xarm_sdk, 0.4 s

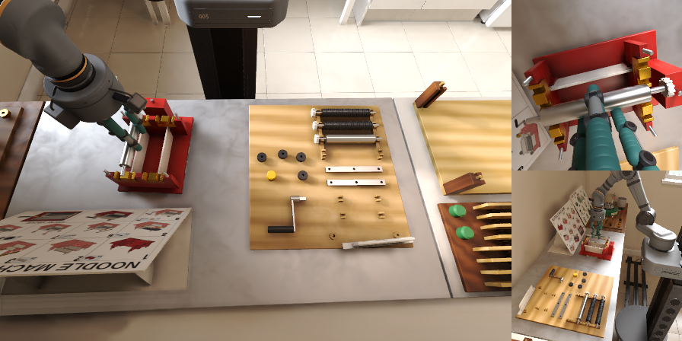R 469 -188 127, -1 2 -100, -90 -44 1, 37. Base. Camera 764 80 632, -37 3 -93, 3 100 2
arm.set_servo_cartesian([468.8, -187.6, 127.4, 179.7, 1.2, -64.0])
arm.set_gripper_position(247)
base.move(0.0, 0.0, 0.0)

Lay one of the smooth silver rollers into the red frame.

arm.set_servo_cartesian([468.2, -187.1, 105.5, 179.7, 1.2, -64.0])
arm.set_gripper_position(197)
base.move(0.0, -0.1, 0.0)
